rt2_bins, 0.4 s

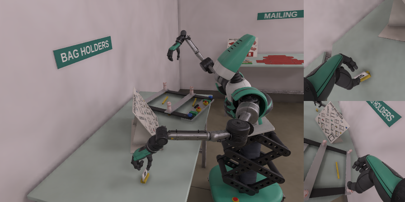R 475 -522 355, 0 1 -100, 83 56 1, 45, tips 15 17 124, 21 76 125, 4 76 125, -13 77 122, -28 79 109. L 640 513 73, 0 0 -100, -98 20 0, 26, tips 15 -26 125, 24 -67 125, 7 -67 126, -10 -40 66, -21 -39 60. Base. Camera 475 1315 753, 11 -91 -39, -99 -9 -8

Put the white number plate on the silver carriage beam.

0 128 128 128 128 128 128 137 128 128 128 128 128 128 128 128 128 128 128 128 128 128 128 128 128 109 128 128 129 186 128 128 128 128 128 128 128 128 128 128 128 128 128 128 128 128 128 128
